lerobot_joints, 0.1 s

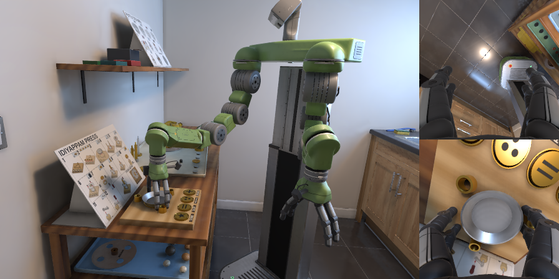R joints -13 26 26 52 126 134 62, 600 -95 895, -1 -7 -100, 18 98 -7, 114, tips 19 -65 147, 18 65 147, -18 65 147, -18 -65 147. L joints 35 -37 84 69 66 -155 121, 357 392 953, 0 0 -100, 0 -100 0, 126, tips 18 74 147, 18 -74 147, -18 -74 147, -18 74 147. Torso joints 743. Base. Camera 979 749 1378, -57 -78 -26, -81 58 4
{"right_j1.pos": -12.8, "right_j2.pos": 26.3, "right_j3.pos": 25.9, "right_j4.pos": 52.4, "right_j5.pos": 126.4, "right_j6.pos": 134.3, "right_j7.pos": 62.4, "right_grip.pos": 90, "right_thumb_x.pos": 18.6, "right_thumb_y.pos": -64.7, "right_thumb_z.pos": 146.7, "right_index_x.pos": 18.4, "right_index_y.pos": 64.8, "right_index_z.pos": 146.6, "right_middle_x.pos": -18.4, "right_middle_y.pos": 64.5, "right_middle_z.pos": 146.8, "right_ring_x.pos": -18.4, "right_ring_y.pos": -64.8, "right_ring_z.pos": 147.0, "left_j1.pos": 35.2, "left_j2.pos": -37.4, "left_j3.pos": 84.1, "left_j4.pos": 68.8, "left_j5.pos": 66.0, "left_j6.pos": -154.9, "left_j7.pos": 120.7, "left_grip.pos": 100, "left_thumb_x.pos": 18.4, "left_thumb_y.pos": 74.0, "left_thumb_z.pos": 146.6, "left_index_x.pos": 18.4, "left_index_y.pos": -74.1, "left_index_z.pos": 146.5, "left_middle_x.pos": -18.4, "left_middle_y.pos": -74.1, "left_middle_z.pos": 146.5, "left_ring_x.pos": -18.4, "left_ring_y.pos": 74.1, "left_ring_z.pos": 146.5, "t1.pos": 743.5, "forward.pos": 0.0, "left.pos": 0.0, "turn_left.pos": 0.0}

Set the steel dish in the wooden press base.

{"right_j1.pos": -13.0, "right_j2.pos": 26.4, "right_j3.pos": 26.1, "right_j4.pos": 52.3, "right_j5.pos": 126.1, "right_j6.pos": 134.6, "right_j7.pos": 62.2, "right_grip.pos": 90, "right_thumb_x.pos": 18.6, "right_thumb_y.pos": -64.6, "right_thumb_z.pos": 146.7, "right_index_x.pos": 18.4, "right_index_y.pos": 64.6, "right_index_z.pos": 147.0, "right_middle_x.pos": -18.4, "right_middle_y.pos": 66.8, "right_middle_z.pos": 146.1, "right_ring_x.pos": -18.4, "right_ring_y.pos": -64.7, "right_ring_z.pos": 147.0, "left_j1.pos": 35.3, "left_j2.pos": -37.4, "left_j3.pos": 84.0, "left_j4.pos": 68.8, "left_j5.pos": 66.0, "left_j6.pos": -154.9, "left_j7.pos": 120.7, "left_grip.pos": 100, "left_thumb_x.pos": 18.4, "left_thumb_y.pos": 74.0, "left_thumb_z.pos": 146.6, "left_index_x.pos": 18.4, "left_index_y.pos": -74.1, "left_index_z.pos": 146.5, "left_middle_x.pos": -18.4, "left_middle_y.pos": -74.1, "left_middle_z.pos": 146.5, "left_ring_x.pos": -18.4, "left_ring_y.pos": 74.1, "left_ring_z.pos": 146.5, "t1.pos": 743.5, "forward.pos": 0.0, "left.pos": 0.0, "turn_left.pos": 0.0}
